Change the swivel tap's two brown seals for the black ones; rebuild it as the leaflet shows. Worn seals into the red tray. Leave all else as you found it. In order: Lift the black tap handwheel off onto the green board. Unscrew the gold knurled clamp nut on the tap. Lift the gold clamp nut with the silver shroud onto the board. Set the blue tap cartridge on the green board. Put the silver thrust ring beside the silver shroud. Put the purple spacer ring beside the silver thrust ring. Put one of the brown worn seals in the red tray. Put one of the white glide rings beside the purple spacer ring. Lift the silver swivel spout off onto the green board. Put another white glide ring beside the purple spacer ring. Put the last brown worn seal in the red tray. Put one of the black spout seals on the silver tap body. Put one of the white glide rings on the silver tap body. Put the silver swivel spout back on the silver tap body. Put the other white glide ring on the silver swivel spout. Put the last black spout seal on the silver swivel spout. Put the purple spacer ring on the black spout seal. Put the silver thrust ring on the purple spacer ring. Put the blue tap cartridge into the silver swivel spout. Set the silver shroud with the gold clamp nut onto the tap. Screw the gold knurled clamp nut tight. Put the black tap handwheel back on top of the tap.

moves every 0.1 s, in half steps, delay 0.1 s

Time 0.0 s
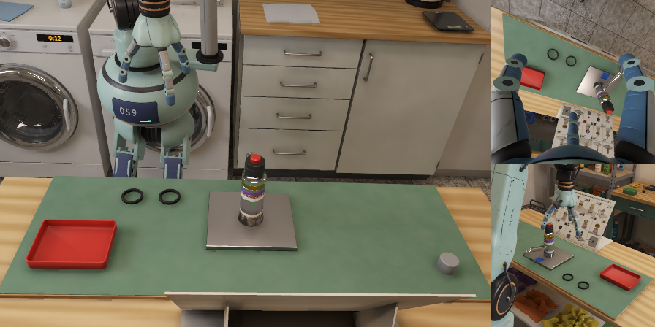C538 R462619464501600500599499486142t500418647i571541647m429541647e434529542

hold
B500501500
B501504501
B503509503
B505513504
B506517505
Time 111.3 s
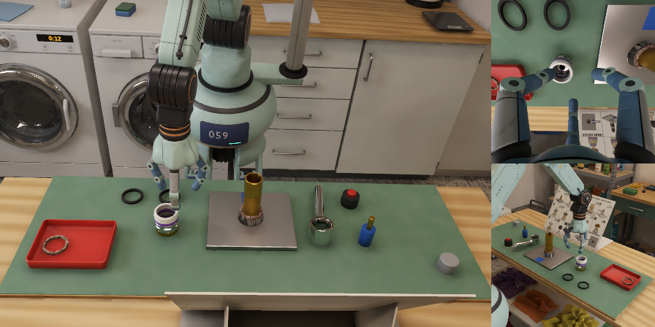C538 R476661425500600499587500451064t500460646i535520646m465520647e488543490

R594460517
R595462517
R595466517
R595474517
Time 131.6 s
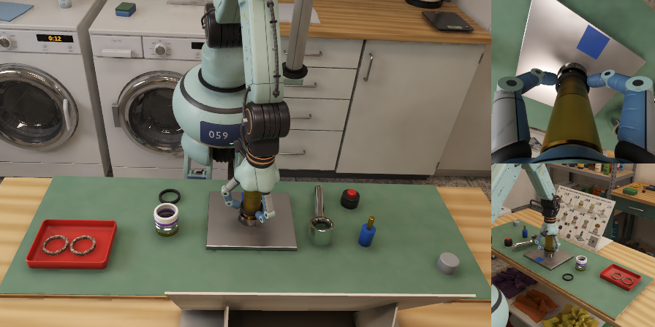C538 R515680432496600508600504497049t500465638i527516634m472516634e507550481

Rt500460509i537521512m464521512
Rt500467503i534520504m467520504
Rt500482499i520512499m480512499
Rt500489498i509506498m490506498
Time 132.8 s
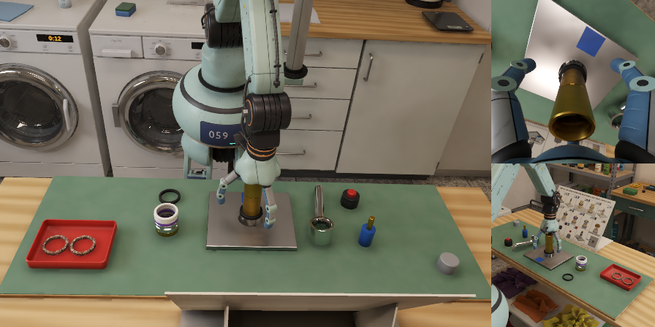C538 R515673432496600508600504497121t500431647i560535647m441534646e506548484

R500432500t500505500i490494500m511493500
R500432500t500506500i490494500m511494500
R499432502t500508500i490494500m511494500
R494440500500502500500t500508500i490494500m511494500
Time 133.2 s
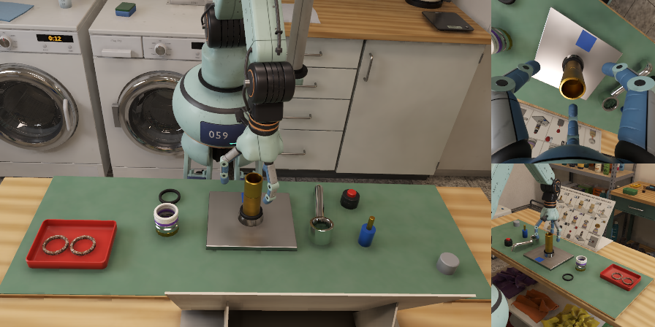C538 R515658432496600507600504497098t500438647i548527647m454527646e505541492

R480452496500506500500t500508500i490494500m510494500
R458472492500514500500t500509500i491495500m504497500
R432494488498520499500t500509500i496498500m504498500
R412514485496522501500t500510500i497498500
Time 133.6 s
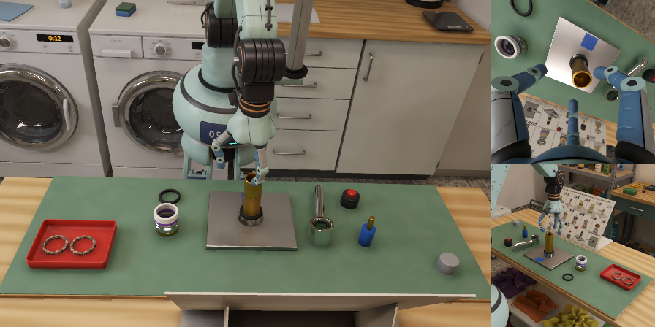C538 R508649430497600507599504489074t500449647i537521647m463521646e502537497

R404528485496524501500t500501500i497498500m503498500
R405534483496524501500t500504500i492495499m508496499
R406534483494524500500t500501500i499499500m501499500
R410536485494524500500t500507499i496498499m504498499
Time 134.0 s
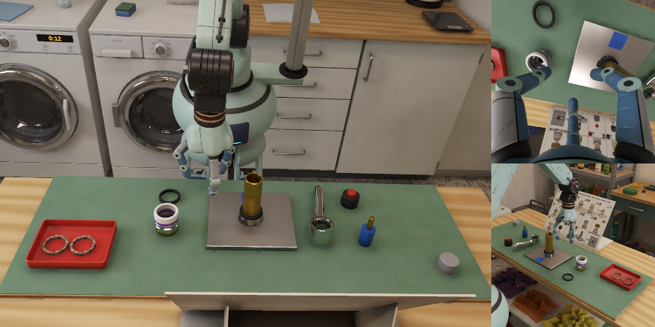C538 R487655427498600504596503471063t500455647i532518646m468518646e495539494

R414540486496524499500t500504500i503502501m496502501
R428542489496522499500i503502500
R448540491496516501500
R470532494497512501500
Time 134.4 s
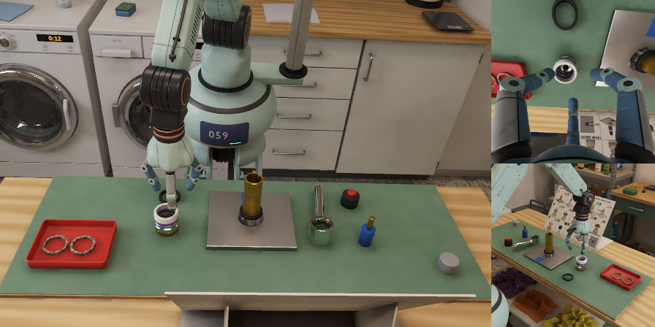C538 R470664424500600501590500455063t500460647i534519647m466520647e487544488

R486524497
R494516498497504501500
R498510499
R500506500500502500500
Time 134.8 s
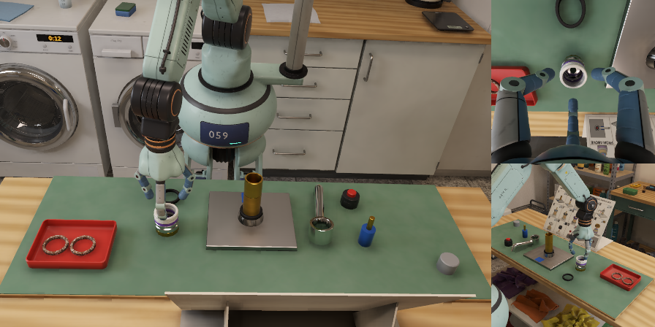C538 R467669424500600500587500451064t500460647i535520646m465520647e484547485

hold
hold
hold
R502508501
R502518501
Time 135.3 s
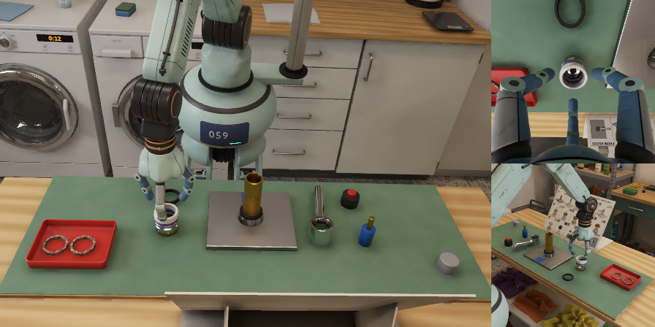C538 R467670424500600500587500450064t500460647i535520646m465520647e484547485

R501524503
R501524503
R502520501
R500514500
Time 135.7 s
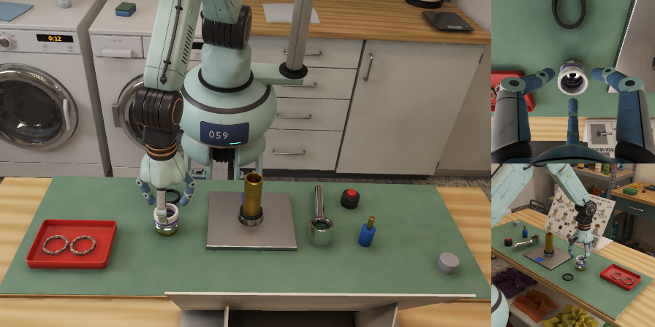C538 R467674424500600500587500450064t500460647i535520646m465520647e484549483

R500508500
hold
hold
Rt500505500i496498500m505497500
hold
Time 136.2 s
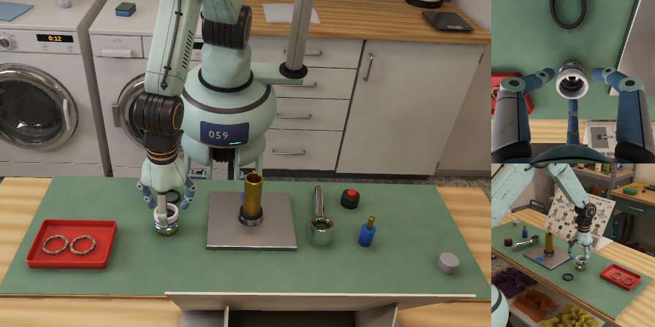C538 R467676424500600500587500450064t500460647i535520646m465520647e484550482

Rt500505500i496498500m505497500
Rt500505500i496498500m505497500
Rt500505500i496498500m505497500
Rt500506500i496498500m505497500
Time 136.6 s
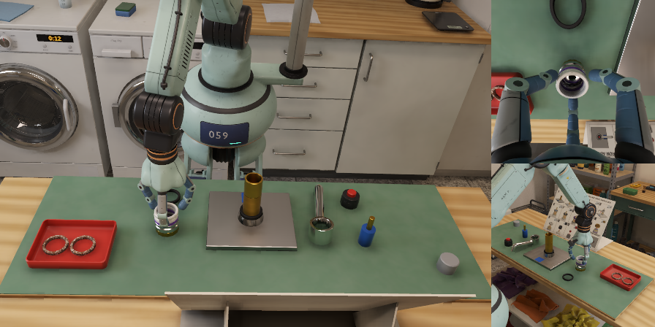C538 R467676424500600500587500450053t500466647i531518646m471517647e484550482

R500498500t500501500i499499500m501500500
R500492500t500504499i496498499m505497498
R500484500t500506498i493496498m508495497
R504466499500504500500
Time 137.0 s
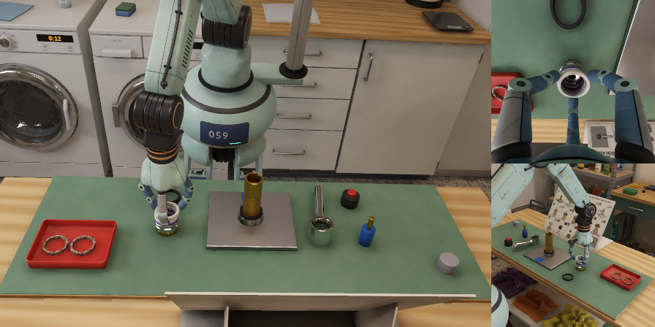C538 R467675424500600500587500450049t500468647i529517647m473516647e484550482

R514448503500508500500i493496498
R537438508500514500500
R563436513500520500500
R583444515500522500500
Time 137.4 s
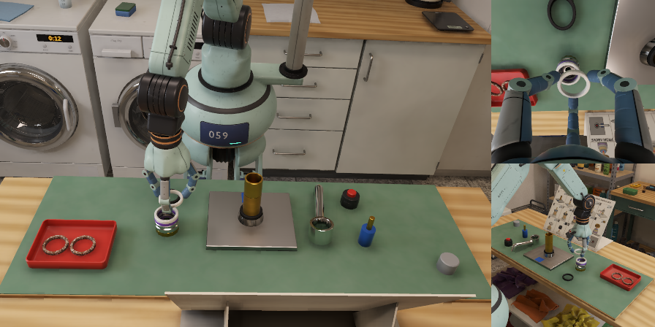C538 R471665425500600500584500445047t500469647i529516647m474516647e487544488

R592456516500520500500
R594462517500520500500
R595464517501522498500
R594470517501522498500
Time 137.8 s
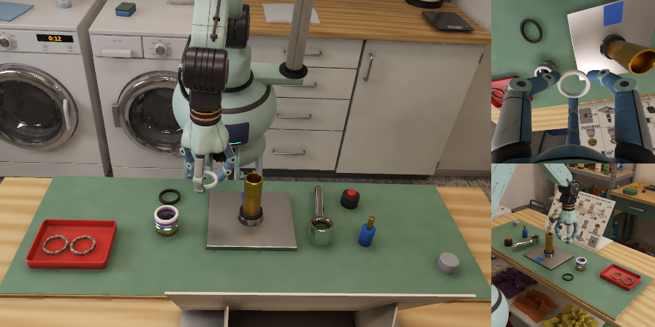C538 R491654428499600499574500432047t500469647i529516646m474515647e495537497

R589478517503520499500
R571492513501514498500
R554502508501510498500
R532510504501508498500
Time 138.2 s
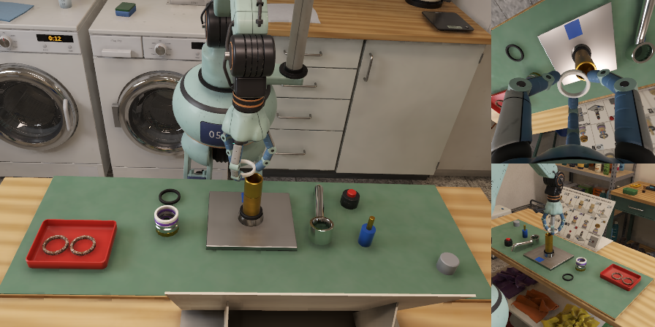C538 R510650431500600500563500422047t500469647i529516646m474515647e501535501

R515514501500506500500
R504514499
R502510501
hold
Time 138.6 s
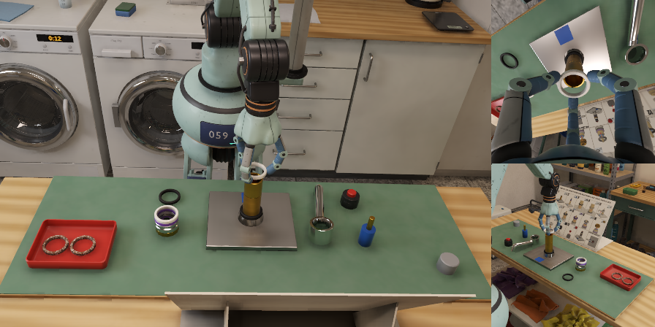C538 R514652432499600500560500420047t500469647i529516646m474515647e503536500

hold
hold
R498506499
R497512497500498500500
R499514497500484500500
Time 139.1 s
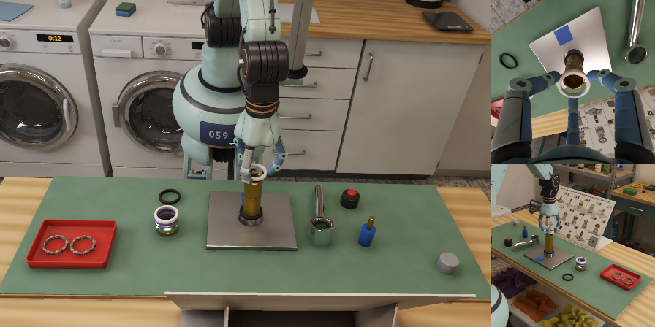C538 R514653432500600500560500420047t500469647i529516646m474515647e503536499

R501510498500470500500
R500506500501464498500
R500506500501462498500
R500506500500462500500
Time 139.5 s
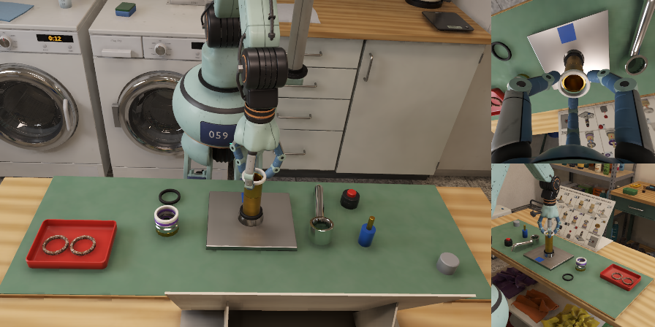C538 R514656431500600500574500432047t500469647i529516646m474515647e503537498

R500504500500462500500
R500504500500462500500
R500506500500462500500
R502508501500462500500
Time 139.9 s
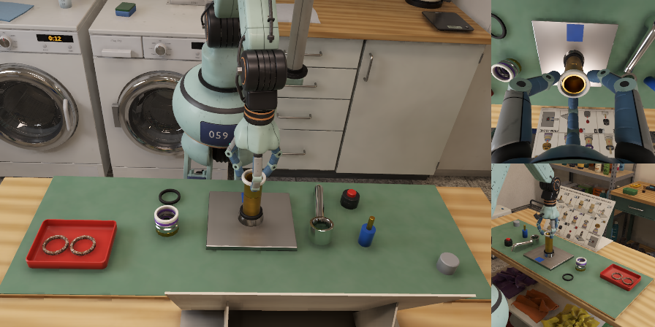C538 R514657431500600500590500457047t500469647i529516646m474515647e503537497

R502508501500462500500
R500514500500466500500
R500524500500470500500
R501534498500476500500
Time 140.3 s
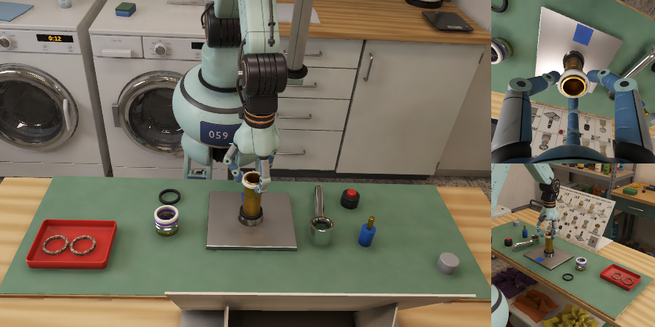C538 R514659431500600500599500484047t500469647i529516646m474515647e503538496

R501540498500484500500
R500540500500492500500
R500540500
R500542500
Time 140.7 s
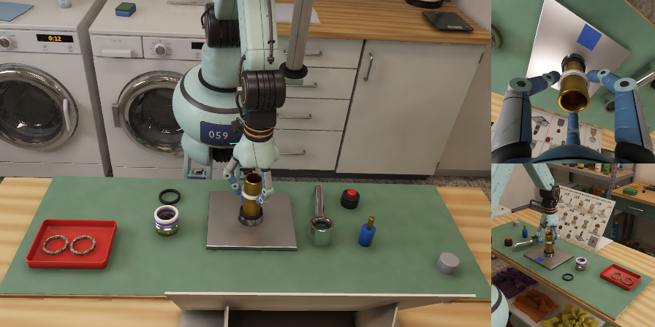C538 R514667431500600500600500497047t500469647i528516646m474515647e504542491

R500542500
R500536500
R500528500
R500520500
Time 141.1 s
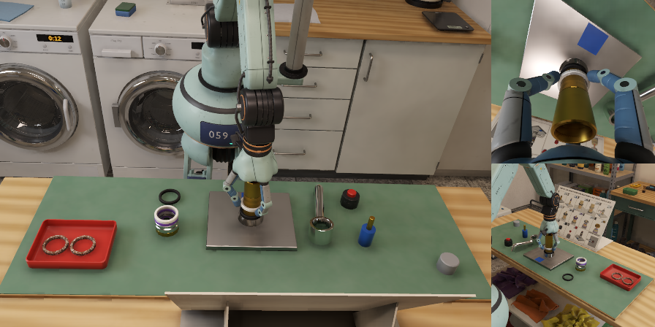C538 R514676431500600500600500497047t500469647i528516646m474515647e505546486

R500514500
R500506500
hold
hold
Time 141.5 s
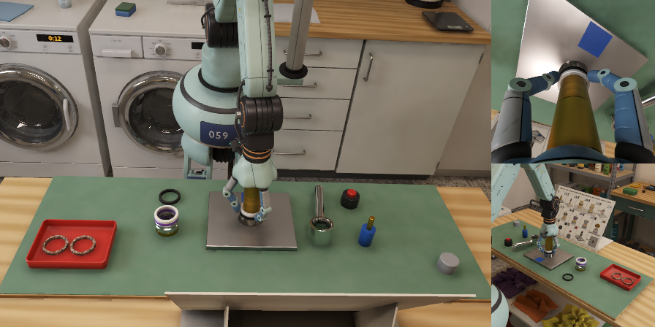C538 R514679431500600500600500497047t500469647i528516646m474515647e505547484

Rt500503499i496498499m503498499
Rt500501500i500500501m501500500
Rt500498500i502501500m498501500
Rt500496500i504502500m496502500
Rt500493500i506503500m493504500
Ri504502500
Ri501501500m497502500
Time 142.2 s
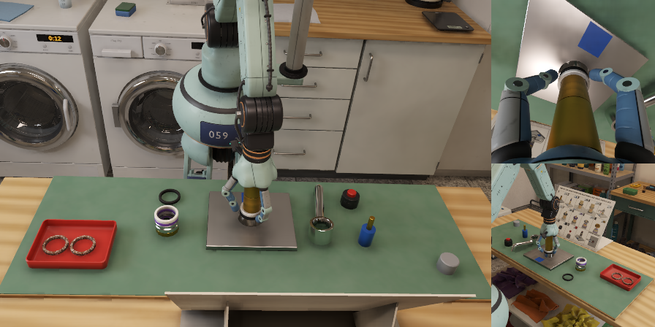C538 R514679431500600500600500497058t500463647i533519647m469518647e505547484

hold
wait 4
R500488500t500498500i502501500m498501500
R500472500
R499454502
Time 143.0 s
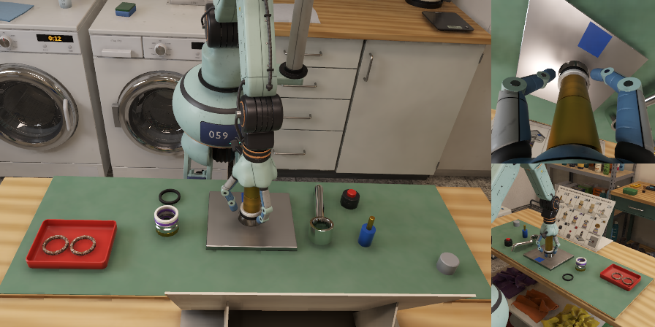C538 R514678431500600500600500497062t500461647i534519647m467520647e505547485

R499440502
R500436500
R501434498
R500434500
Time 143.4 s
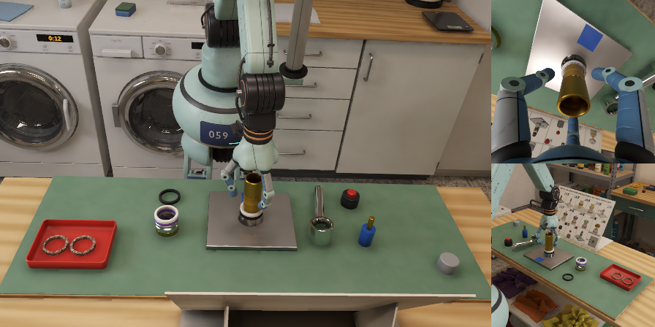C538 R514666431500600500600500497065t500460647i535520647m465520647e504541492

R503434499
R509444497498506499500
R523458495498512499500
R548480489496518501500
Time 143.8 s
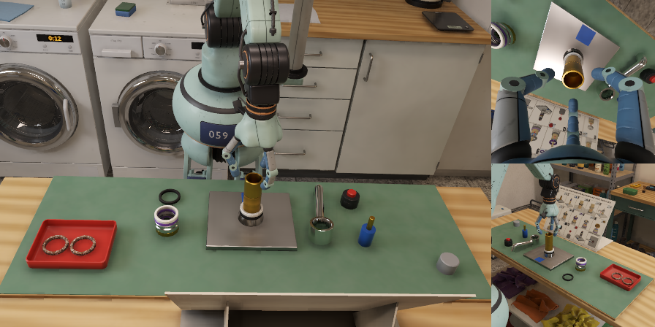C538 R515652431500600499600500495065t500460647i535520647m465520647e503536499

R571502484493524502500
R587520480492528499500
R589530479490530499500
R589538479488532498500
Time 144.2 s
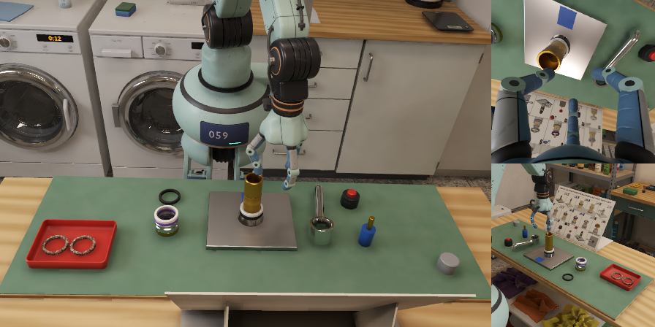C538 R529651428499600495598500478065t500460647i535520647m465520647e508537498

R587544480489532496500
R575554483489530494500
R562560485491526497500
R541552491492520497500
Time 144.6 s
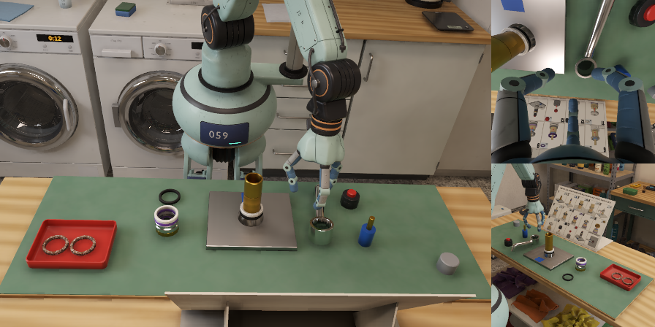C538 R548661423498599488590496456065t500460647i535520647m465520647e518544491

R522542497493516496500
R508530501495510496500
R502520501498506499500
R500514500498504499500
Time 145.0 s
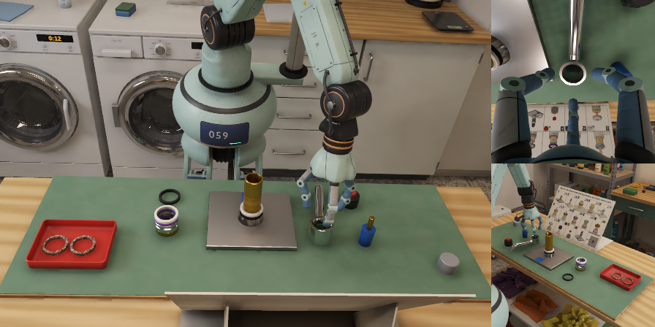C538 R554671422498599483583492445065t500460647i535520647m465520647e523549487

R501510498
hold
R500500500500502500500
hold
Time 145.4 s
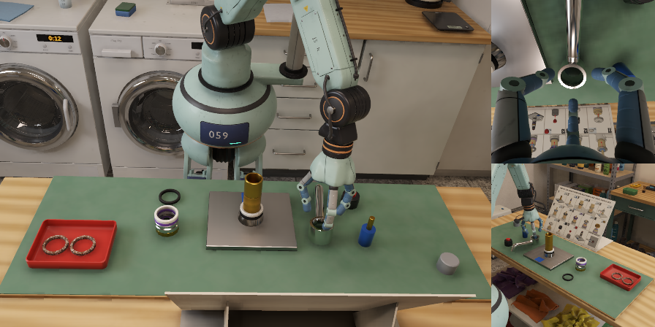C538 R554673422498598483582492444065t500460647i535520647m465520647e524550486

hold
R497512497500502500500
R496526492500504500500
R498534493500504500500
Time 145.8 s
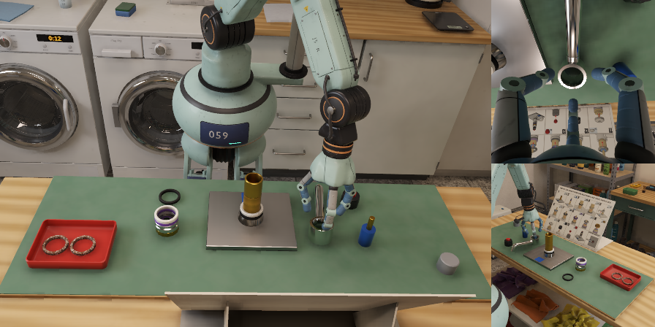C538 R554674422498598483581492442065t500460647i535520647m465520647e524551486

R499536497
R500530500
R500520500
R500510500
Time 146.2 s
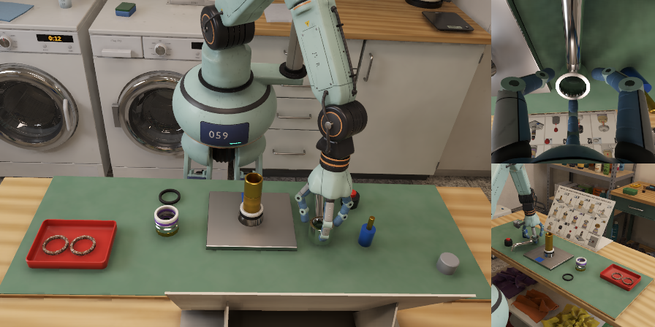C538 R553681421498599483580492441065t500460647i535520647m465520647e526555482

hold
hold
hold
Rt500506500i495497500m505497500
hold
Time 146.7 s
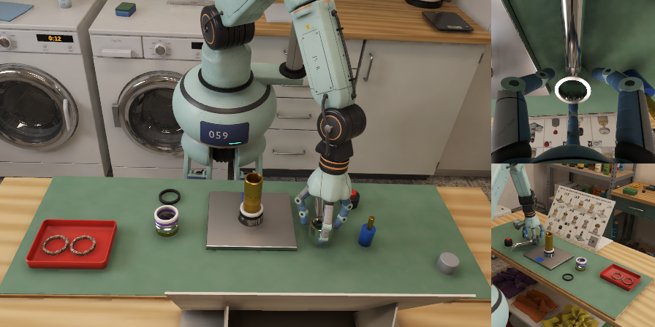C538 R553683421498598483580492441065t500460647i535520647m465520647e526556482

Rt500506500
Rt500506500i495497500m505497500
Rt500506500i495497500m505497500
Rt500501500i495497500m500499500
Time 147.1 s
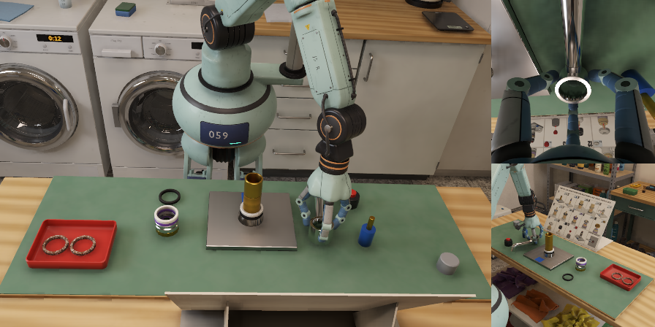C538 R553683421498598483580492441052t500467647i530517647m470518647e526556482

Rt500506498i493496498m508495498
Rt500517494i480488491m522487491
Rt500527488i469482482m533481482
Rt500529487i466481480m536480479
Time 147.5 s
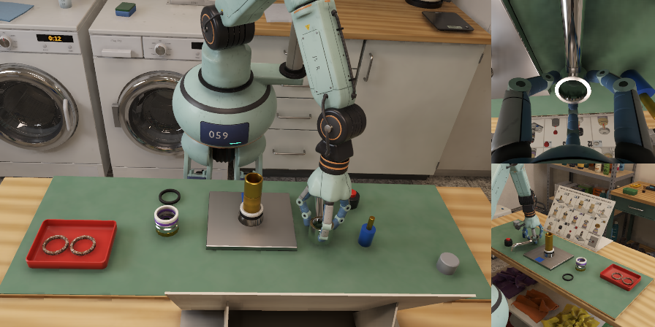C538 R553683421498598483580492441048t500469647i528515647m471517647e526556482

Rm535480479
R500494500
R500486500
R498470499
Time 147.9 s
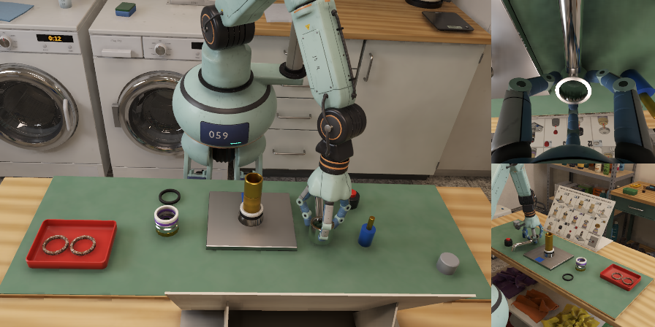C538 R553682421498598483580492441047t500470646i528515646m472517646e526555482

R496452501503500499500
R485432506506498500500
R470416509508494501500i465484480m533479480
R451414513511494499500
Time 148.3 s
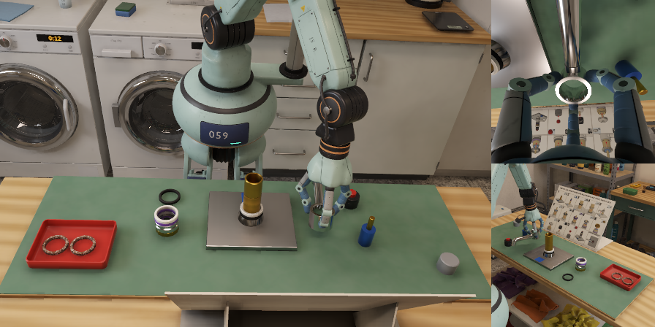C538 R551670421498599485581493442047t500470646i528514646m472517646e523550486

R435420518511494499500
R423430521511492499500
R416440523511492499500
R413446521511494499500
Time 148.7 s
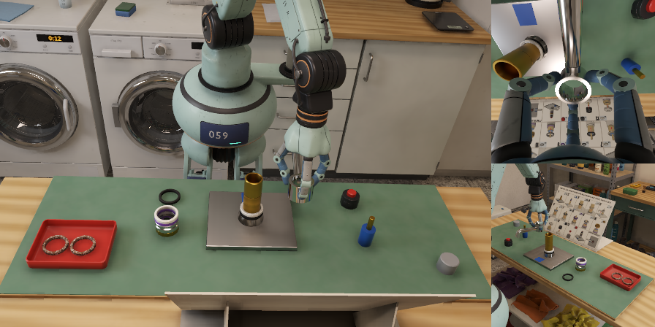C538 R537654425500600491584496446047t500470646i528515646m472516646e513540495

R412452523512494502500
R423464523510494501500
R439480518508496501500
R458496511
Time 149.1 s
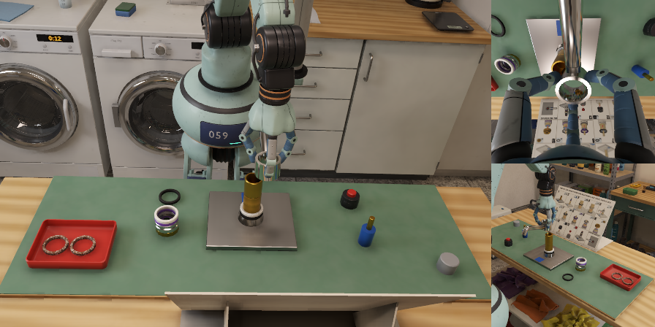C538 R519645431500600497586498450047t500470646i528515646m472516646e504534503

R475506504504498501500
R489510503
R497510501504500501500
Ri465485480
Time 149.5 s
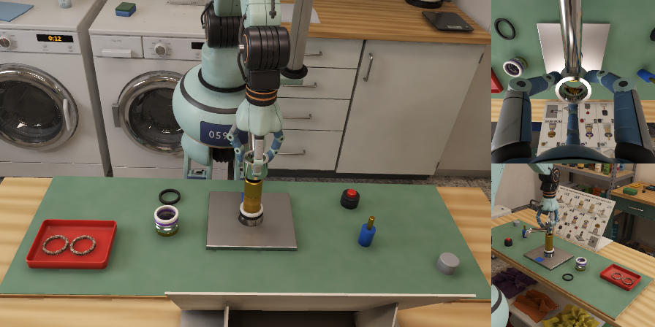C538 R514647432500600500587500451047t500470646i528515646m472516646e502534503

R500500500
hold
hold
R499504502501502504500
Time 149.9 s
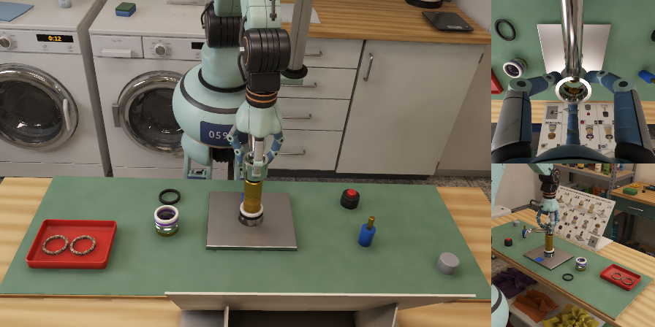C538 R514647432500600500587500450047t500470646i527515646m471516646e503534502

R499508502499504508500
R500512500
R500514500501502503500
R499514502
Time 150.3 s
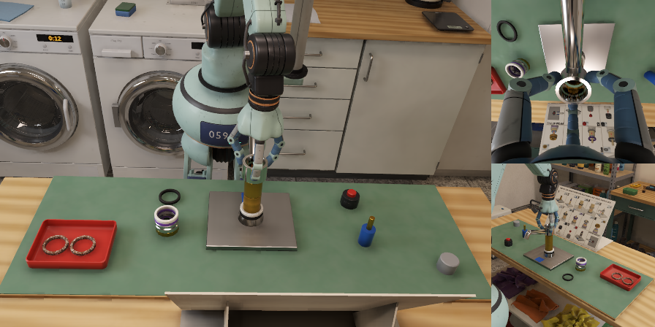C538 R514650432496600500586503449047t500470646i527516646m471516646e503535501

R500514500
R500524500
R500534500
R500540500
